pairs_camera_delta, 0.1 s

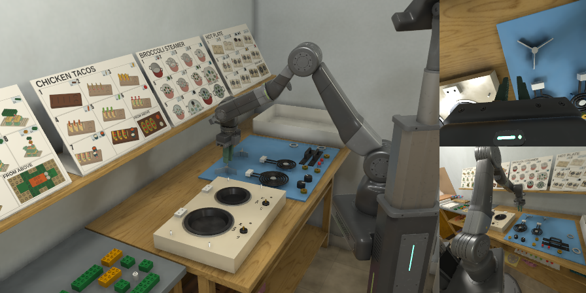R 33 51 1703, -2 91 42, 60 -32 73, 17. Base. Camera 830, -3 -92 -39

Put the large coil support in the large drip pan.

position x=+7 y=-10 z=+40 rotation rx=-1.2 ry=+2.3 rz=-1.6 grip=-3
